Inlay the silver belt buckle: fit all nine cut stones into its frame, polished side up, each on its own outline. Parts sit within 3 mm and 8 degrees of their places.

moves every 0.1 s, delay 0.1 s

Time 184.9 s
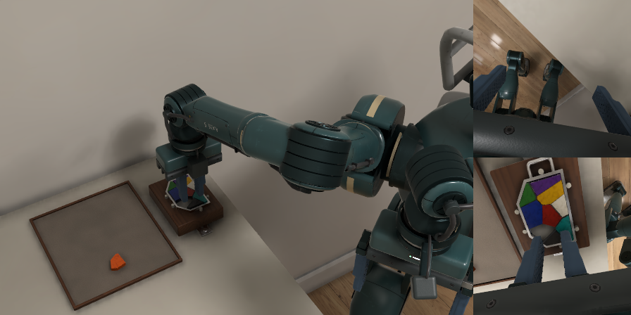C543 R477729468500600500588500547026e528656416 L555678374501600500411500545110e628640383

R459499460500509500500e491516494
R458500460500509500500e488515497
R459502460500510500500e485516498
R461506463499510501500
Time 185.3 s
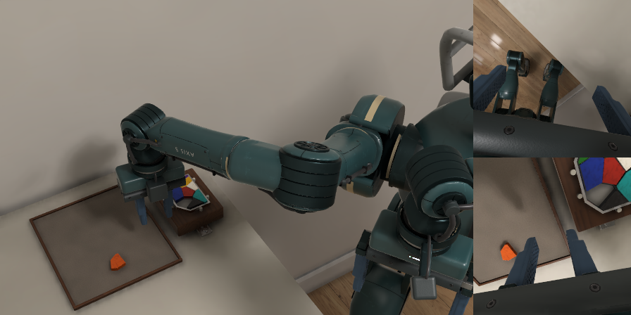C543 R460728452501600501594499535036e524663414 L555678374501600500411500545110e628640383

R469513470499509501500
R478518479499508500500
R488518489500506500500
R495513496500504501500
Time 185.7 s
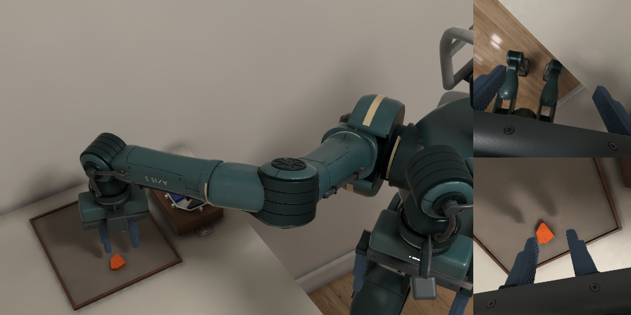C543 R449734440501600500597499523036e518670413 L555678374501600500411500545110e628640382

R499507499
R500502500
hold
hold
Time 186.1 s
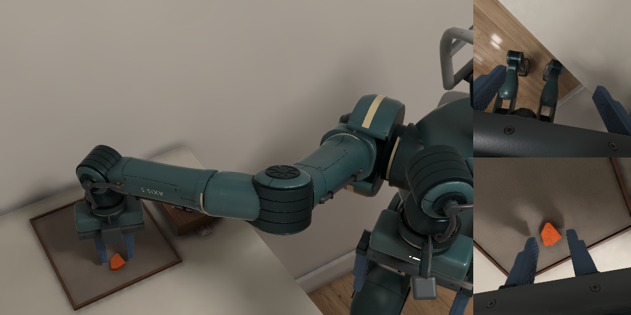C543 R448737440500600500598500521036e518671413 L555678374501600500411500545110e628640382

R500503500500500500496
R499507500
R499509501
R500508501500499500500
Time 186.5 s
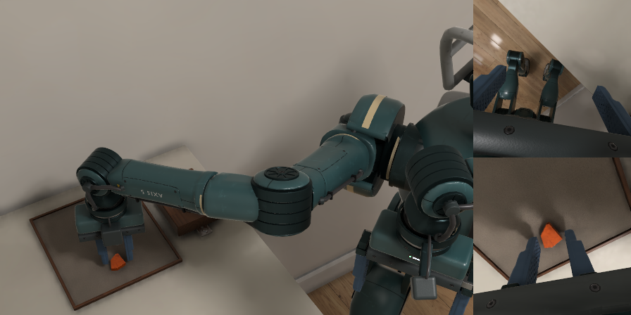C543 R448739440500600500598500521032e517672413 L555678374501600500411501545110e628640382

R501506500
hold
R500501500
R500500500500500500489
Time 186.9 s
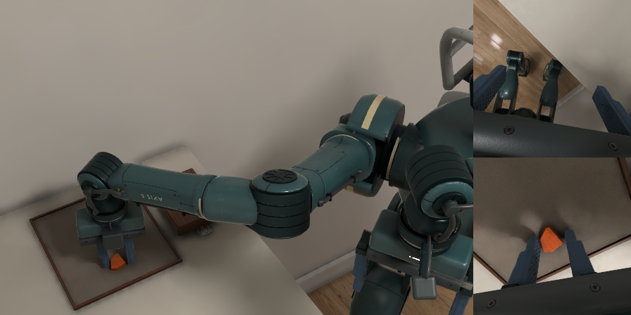C543 R448740440500600500598500522032e517673413 L555678374501600500411501545110e628640382

hold
hold
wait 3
R500496500500501500500
R500490501500503500500
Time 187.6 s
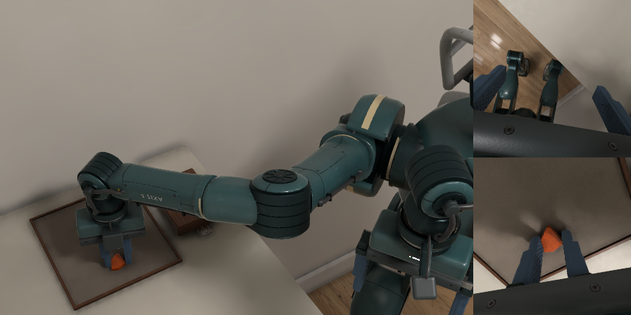C543 R448740440500600500598500522025e517673413 L555678374501600500411501545110e628640382

R503482504500509500500
R509477509500516500500
R518478519500523500500
R527482528500527500500
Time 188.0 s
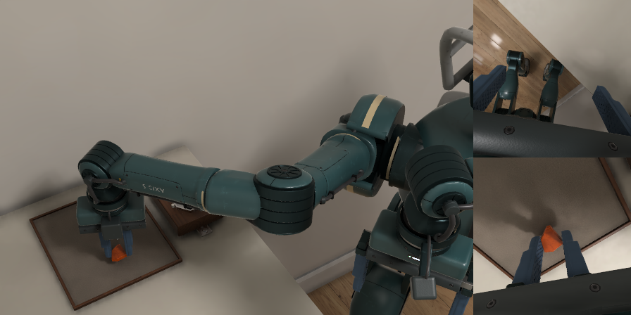C543 R451733442500600500600500505025e520669413 L555678374501600500411501545110e628640382

R532489534500529500500
R535494536500530500500e510492499
R535498537500531499500
R534500535500531499500
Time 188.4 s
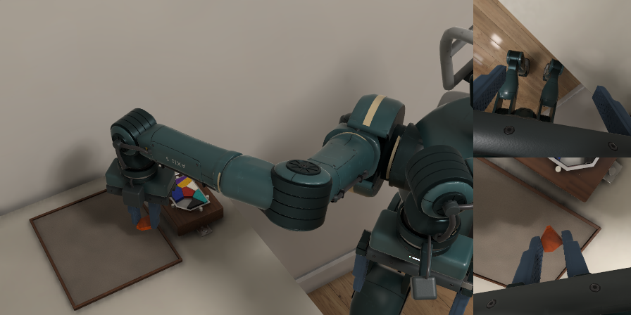C543 R464728457500600499593500463025e524666412 L555678374501600500411501545110e628640383

R528501530500529499500
R523502524501526500500
R515504516501519500500
R507506508500512500500
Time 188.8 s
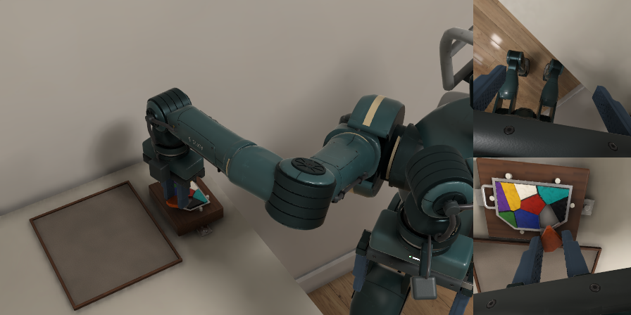C543 R475729469500600500570500429025e524667411 L555678374501600500411501545110e628640383

R502504503
R501502501500502499500
hold
hold
